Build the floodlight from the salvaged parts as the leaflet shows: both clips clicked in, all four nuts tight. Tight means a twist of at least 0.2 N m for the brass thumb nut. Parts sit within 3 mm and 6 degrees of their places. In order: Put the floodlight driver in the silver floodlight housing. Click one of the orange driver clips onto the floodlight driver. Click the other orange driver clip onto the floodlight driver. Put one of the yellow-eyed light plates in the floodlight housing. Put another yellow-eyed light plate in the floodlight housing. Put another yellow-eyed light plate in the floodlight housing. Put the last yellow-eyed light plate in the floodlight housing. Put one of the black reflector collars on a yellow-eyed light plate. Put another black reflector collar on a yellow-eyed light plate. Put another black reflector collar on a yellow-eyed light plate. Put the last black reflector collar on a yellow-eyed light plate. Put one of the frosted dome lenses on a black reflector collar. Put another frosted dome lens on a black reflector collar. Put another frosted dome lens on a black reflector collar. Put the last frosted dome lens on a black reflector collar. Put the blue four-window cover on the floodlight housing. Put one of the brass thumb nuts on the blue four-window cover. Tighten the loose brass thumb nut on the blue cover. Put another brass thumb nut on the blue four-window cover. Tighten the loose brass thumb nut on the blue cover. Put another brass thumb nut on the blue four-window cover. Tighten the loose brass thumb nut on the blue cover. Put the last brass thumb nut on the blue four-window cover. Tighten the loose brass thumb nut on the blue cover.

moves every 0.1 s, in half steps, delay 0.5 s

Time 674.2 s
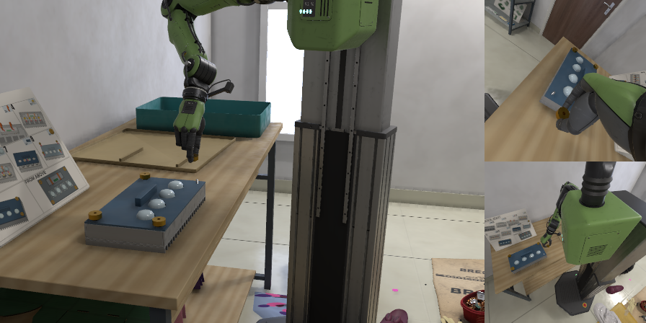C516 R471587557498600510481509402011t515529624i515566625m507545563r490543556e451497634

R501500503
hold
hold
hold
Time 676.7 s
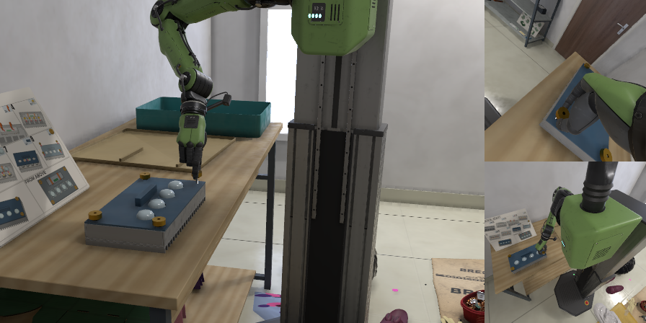C516 R473593546499600504495504400011t515529624i515566626m507545563r490543556e449503624

hold
R500502500
hold
hold
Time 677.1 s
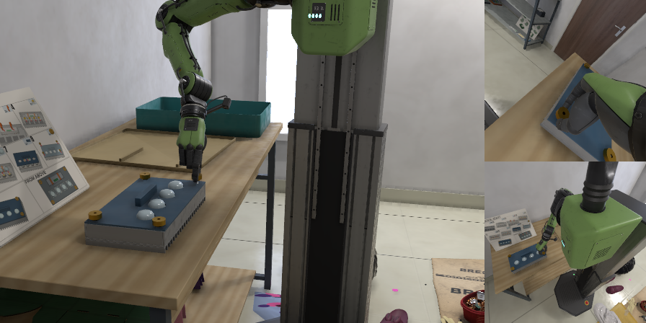C516 R473595546500600500495500400011t515529624i515566626m507545563r490543556e453506628

Ri501492498m500500501
Rt500499500i500501500m500500502r500500502
Rt500495500i501505500m500500503r500499502
Rt496496500i504504500r500499503
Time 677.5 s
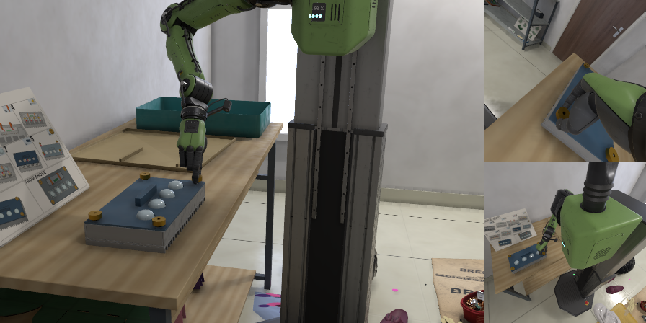C516 R473596546500600499494499400011t515529624i515566626m507545563r490543556e455507629

Rt490499500i510500500m500500502
Rt485505500i514495500m500500502r500500502
Rt486508500i513493500
Rt494509500i506492500m500500502r500500501
Rt502510500i498491499
Rt508511499i494489498r500500501
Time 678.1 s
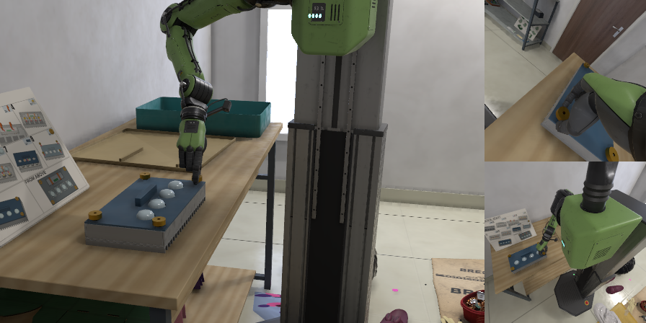C516 R473596546500600499494499400017t511525624i520570626m507545566r490542559e455507629

Rt509506500i494492498
Rm500500501
Rt509504499i495493497
Rt509505499i494494497
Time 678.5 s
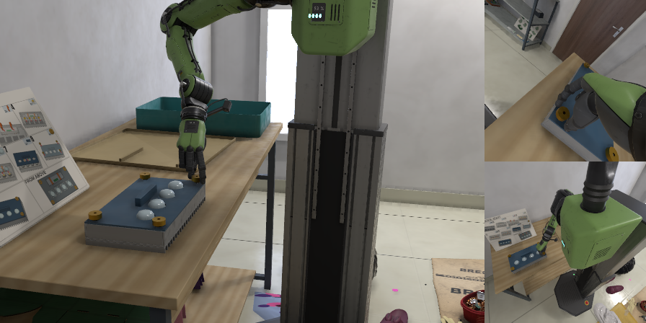C516 R473596546500600499494499400003t499534625i531560626m507544569r490542560e455507629

Rt511505498i493494497r500499501
Rt511506498i492494497
Rt512507497i493492497
Rt511508497i494491497
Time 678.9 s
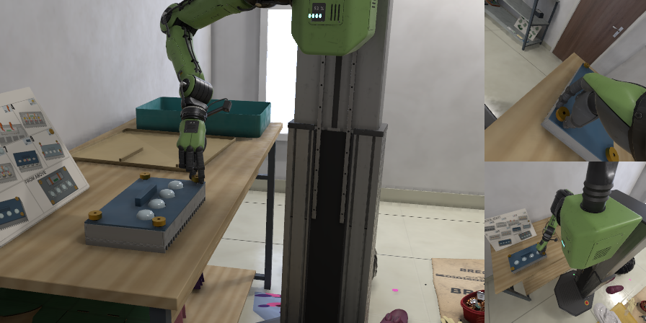C516 R473596546500600499494499400003t502535625i528560626m507544570r490543561e455507629

Rt509509497
Rt504499500i497500500
Rt502497500i498502500
Rt502495500i499504500
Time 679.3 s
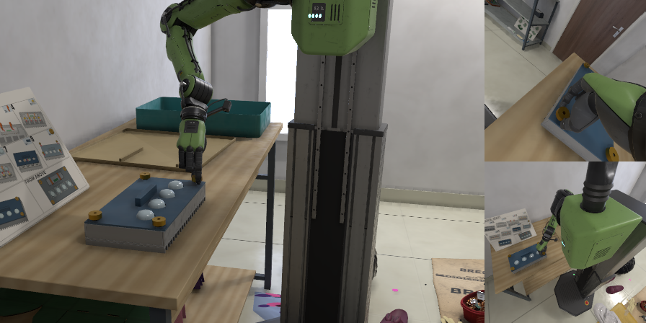C516 R473596546500600499494499400009t509530625i520565626m507544570r490542562e455507629

Rt499496500i501503500
Rt492499500i507501500
Rt485503500i513497500
Rt483508500i515493500
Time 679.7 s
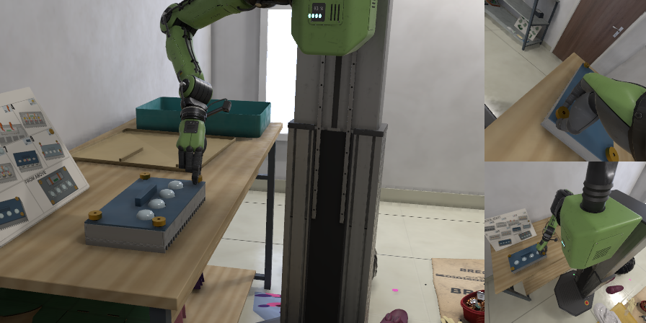C516 R473596546500600499494499400013t516528625i515567626m507544570r490542562e455507629

Rt489509500i510492500
Rt498510500i502492499
Rt507511499i496490498
Rt509510499i494490497
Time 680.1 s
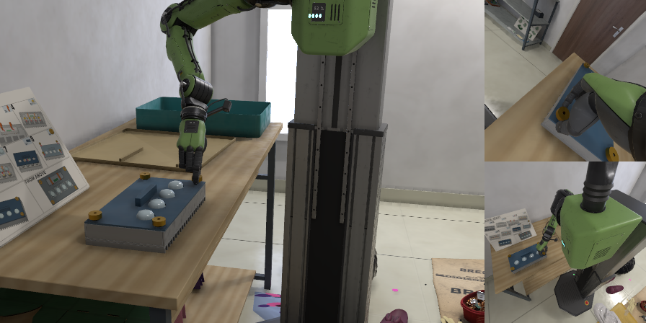C516 R473596546500600499494499400016t508525625i522569626m507544570r490542562e455507629

Rt509505500i495492498
Rt509504500i495493498
Rt509504499i494493497
Rt510504498i493494497
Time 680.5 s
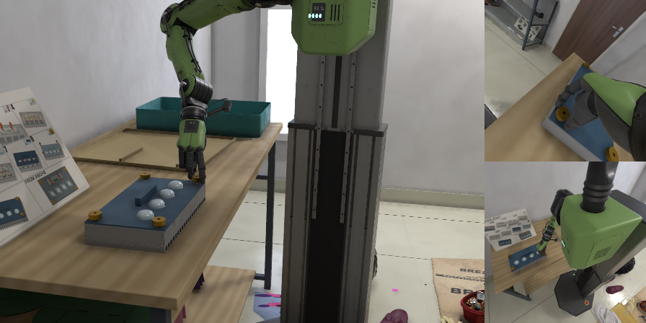C516 R473596546500600499494499400001t500536625i530560626m507544570r490542562e455507629

Rt512505498i493494497
Rt512506498i493493497
Rt512507498i494492497
Ri495490497
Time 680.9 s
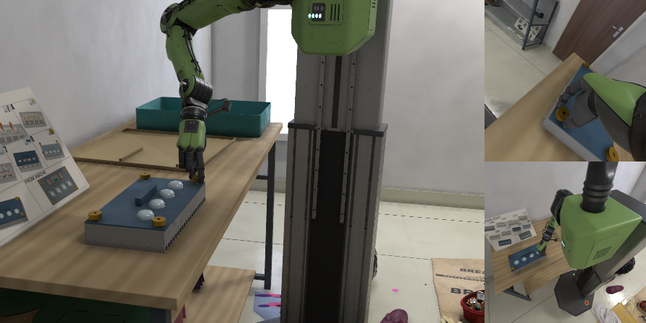C516 R473596546500600499494499400003t502535625i528561626m507544570r490542562e454507629

Rt508510497
Rt503498500i498501500
Rt502495500i499504500
Ri499504500
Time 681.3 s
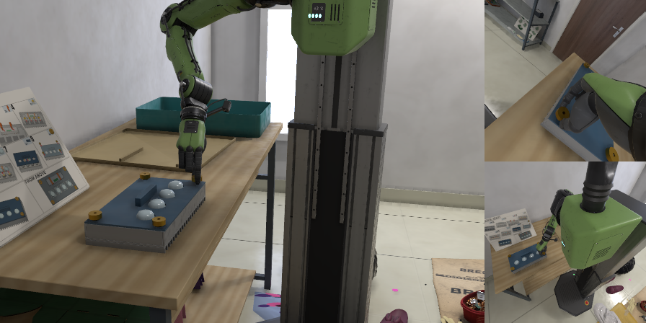C516 R473596546500600499494499400010t511530625i519566626m507544570r490542562e454507629

Rt495497500i504503500
Rt487501500i511499500
Rt483506500i515494500
Rt486508500i513492500
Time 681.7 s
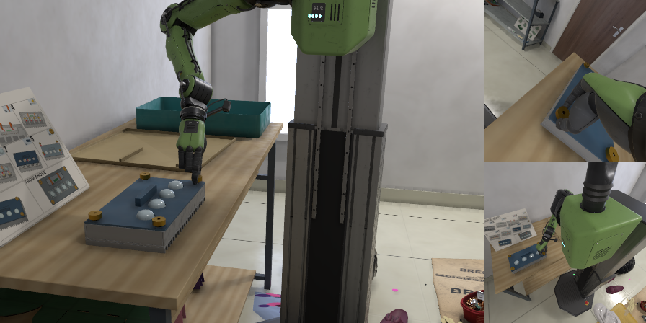C516 R473596546500600499494499400014t516527625i515567626m507544570r490542562e455507629

Rt495509499i505492499
Rt504510499i498491498
Rt508511499i494490498
Rt509506500
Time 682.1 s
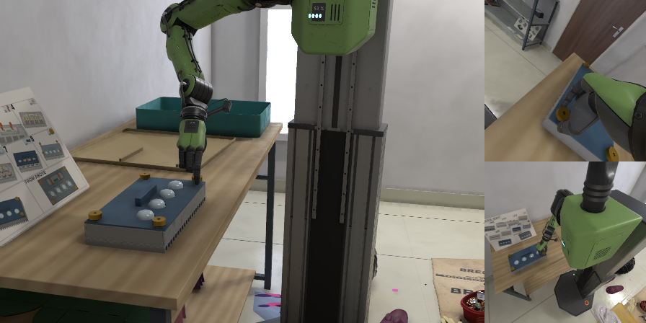C516 R473596546500600499494499400015t504526625i525568626m507544570r490542562e455507629

Ri495493498
Rt509504499i495493497
Rt510504499i494494497
Rt511505498i493494497
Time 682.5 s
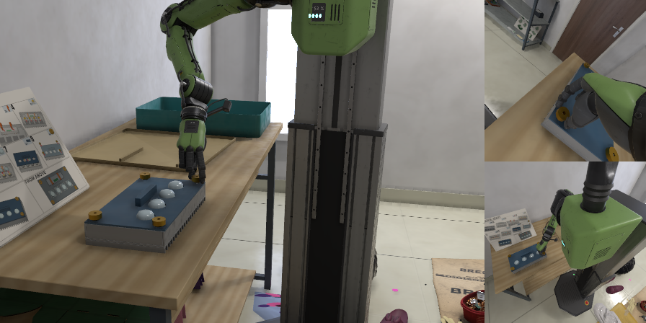C516 R473596546500600499494499400001t501536624i530560625m507544570r490542562e455507629

Rt511506498i492493497
Rt511507497i493492497
Rt510508497i494491497
Rt508510497
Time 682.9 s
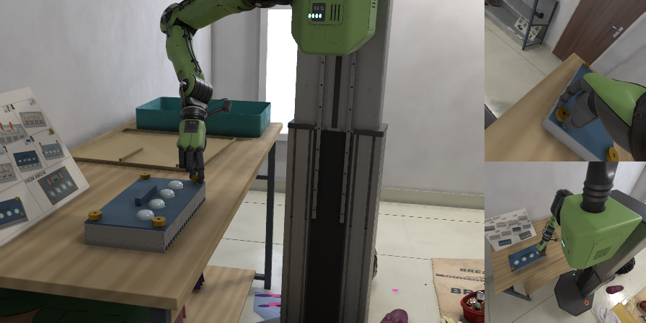C516 R473596546500600499494499400005t504533625i527562626m507544570r490542562e454507629

Rt504499500i498500500
Rt502497500i499503500
Rt501495500i499505500
Rt497496500i502503500
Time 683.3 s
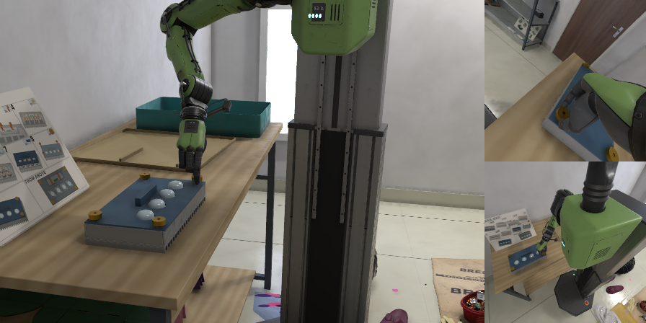C516 R473596546500600499494499400010t513529624i517565626m507544570r490542562e455507629

Rt490499500i508501500
Rt484504500i514496500
Rt485508500i515493500
Rt492509500i509492500
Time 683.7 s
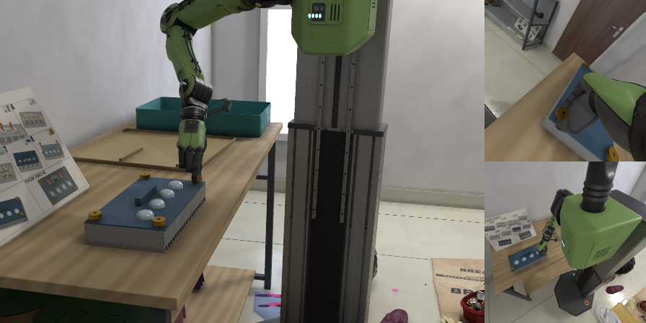C516 R473596546500600499494499400015t517526625i515568626m507544570r490542562e455507629

Rt501510499i501491499
Rt507511499i495489498
Rt508510499i494490498
Rt508505500i495493498
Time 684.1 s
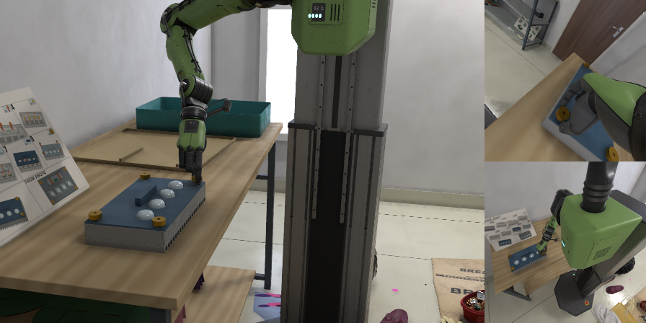C516 R473596546500600499494499400013t501528625i529566626m507544570r490542562e455507629

Rt508504500i494494498
Rt510504499i494494497
Rt510505498i493494497
R500502500t511506498i493493497
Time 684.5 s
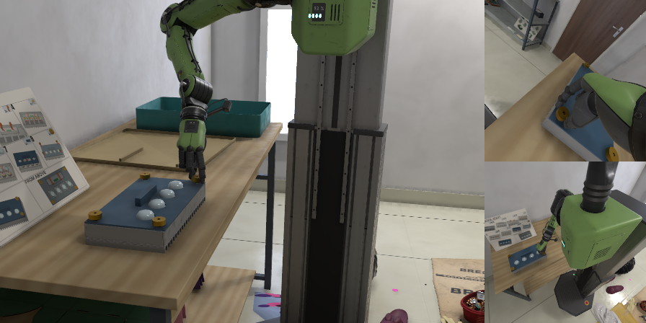C516 R473596546500600499494499400001t501536624i530559626m507544570r490542562e455507629

Rt511507498i493493497
Rt511508497i494492497
Rt510509497i496491497
hold
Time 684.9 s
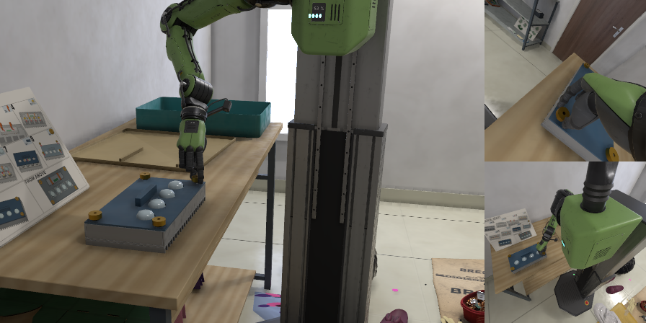C516 R473596546500600499494499400006t505532625i525563626m507544570r490542562e454507629

Rt503498500i498502500
Rt502495500i499505500
Rt500495500
Rt493498500i505502500
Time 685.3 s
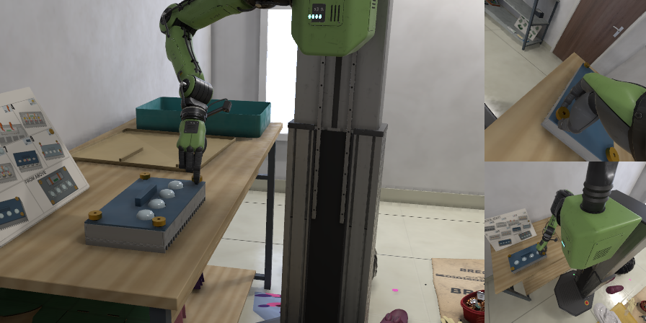C516 R473596546500600499494499400011t514529625i517565626m507544570r490542562e454507629

Rt486502500i512498500
Rt483507500i515494500
Rt488509500i511492500
Rt497509499i504492499
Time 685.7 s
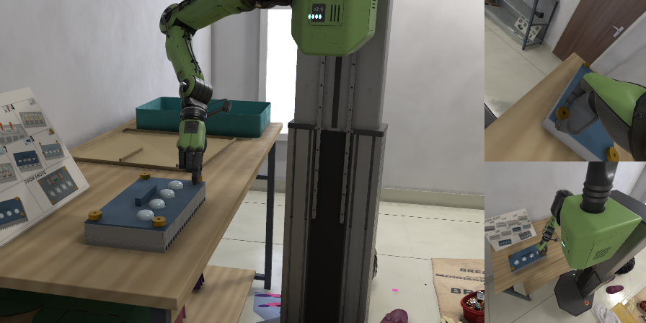C516 R473596546500600499494499400017t517525625i515569626m507544570r490542562e454507629

Rt505510499i497490498
Rt508510499i494490498
Rt509505500i495493498
Ri495493498
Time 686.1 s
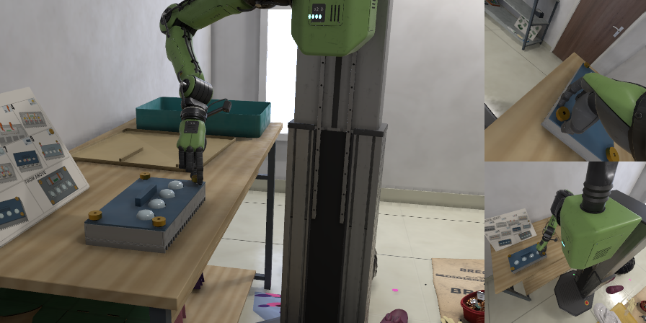C516 R473596546500600499494499400010t499529625i530564626m507544570r490542562e454507629

Rt509504499i495494497
Rt510505499i494494498
Rt510505498i493494497
Rt511506498i493493497
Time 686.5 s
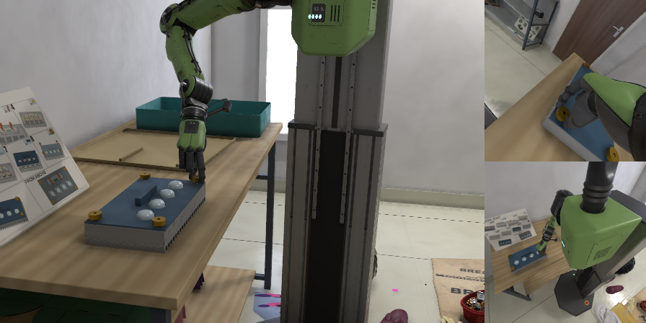C516 R473596546500600499494499400001t501536624i529560626m507544570r490542562e454507629

Rt511508497i493492497
Rt510509497i494491497
Rt508510497i497491498
Rt504499500i498501500
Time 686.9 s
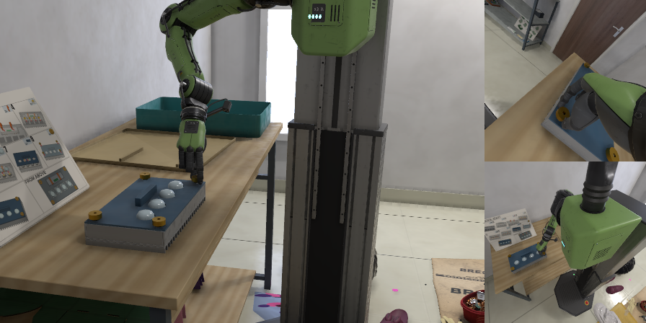C516 R473596546500600499494499400007t506532625i524563626m507544570r490542562e454507629

Rt502496500i499504500
Rt501495500i499505500
Rt496497500i503503500
Rt489500500i510500500
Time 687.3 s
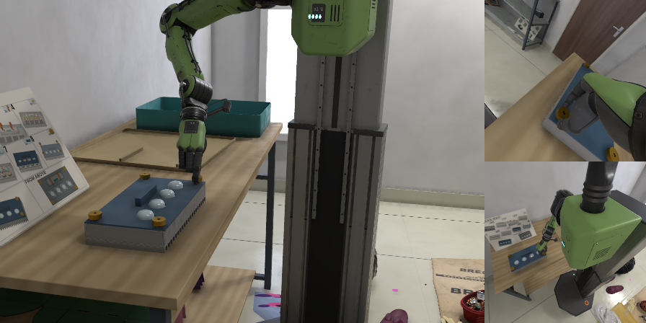C516 R473596546500600499494499400011t515529625i515565626m507544570r490542562e454507629

Rt484505500i515495500
Rt485508500i514492500
Rt493509499i507492499
Rt502510499i499491498
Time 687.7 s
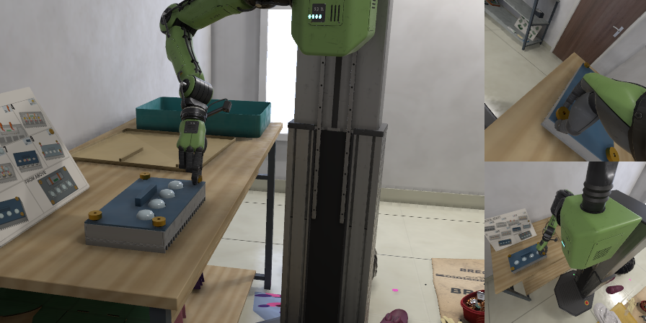C516 R473596546500600499494499400017t516525625i515570626m507544570r490542562e454507629

Rt508511499i494490498
Rt509506500
Rt508505500i495493498
Rt509504500i495494498
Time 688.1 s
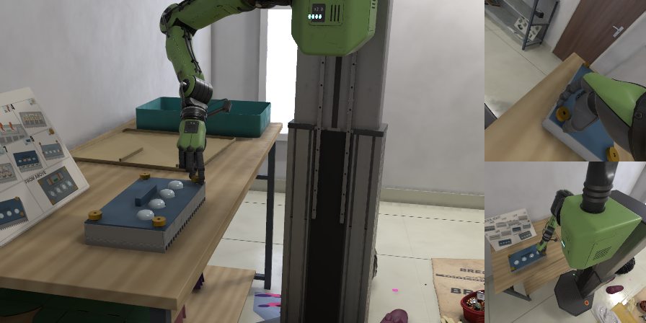C516 R473596546500600499494499400007t498531625i532563626m507544570r490542562e454507629

Rt509505499i494494498
Rt510505498i493494497
Rt511506498i493494497
Rt512507497i494493497
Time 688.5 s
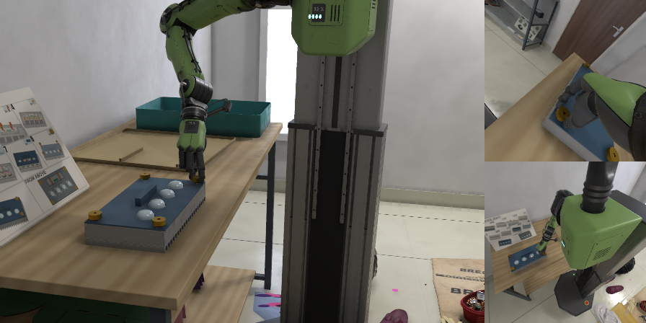C516 R473596546500600499494499400002t502535625i529560626m507544570r490542562e454507629

Rt511508497i495492497
Ri496491497
Rt504500500i496500500
Rt502497500i498503500
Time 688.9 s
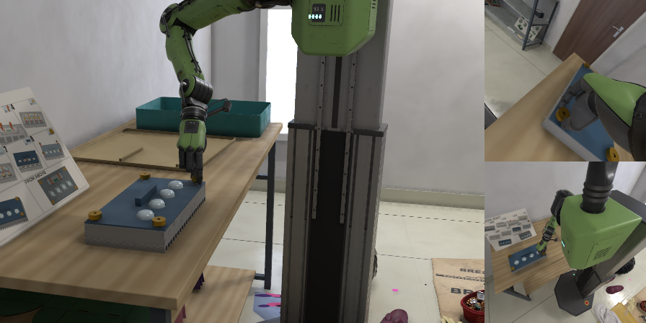C516 R473596546500600499494499400008t507531625i522564626m507544570r490542562e454507629

Rt502495500i499505500
Rt499496500i501504500
Rt492499500i507501500
Rt485504500i513497500
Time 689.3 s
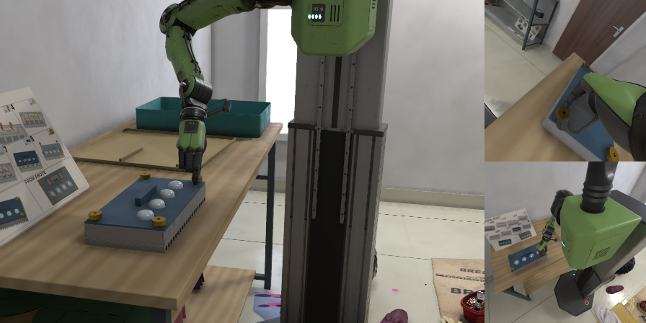C516 R473596546500600499494499400011t515529624i515566625m507544570r490542562e454507629

Rt484508500i515493500
Rt490509500i510492500
Rt499509499i503491499
Rt506510499i496490498
